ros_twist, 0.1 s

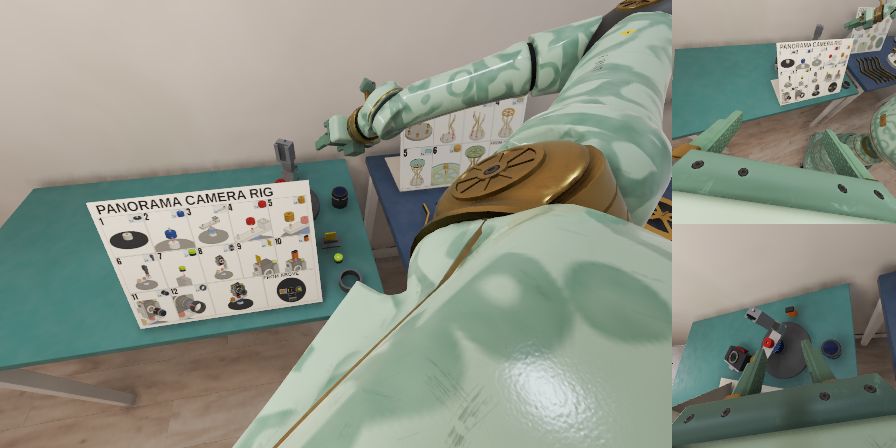R 421 -496 256, 72 -14 -68, -47 -82 -33, 49. L 490 311 411, 23 -73 -65, -96 -29 -2, 110. Base. Head -54 50. Camera 93 -62 620, 37 -52 -77, -81 -58 0

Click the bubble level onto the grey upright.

right_twist: {linear: {x: -0.137, y: 0.101, z: -0.168}, angular: {x: -0.23, y: 0.13, z: 0.11}}
right_gripper: {position: 0.049}
left_twist: {linear: {x: 0.000, y: 0.000, z: 0.000}, angular: {x: 0.00, y: 0.00, z: 0.00}}
left_gripper: {position: 0.110}
cmd_vel: {linear: {x: 0.000, y: 0.000}, angular: {z: 0.00}}
head: {pan: 0.00, tilt: 0.00}
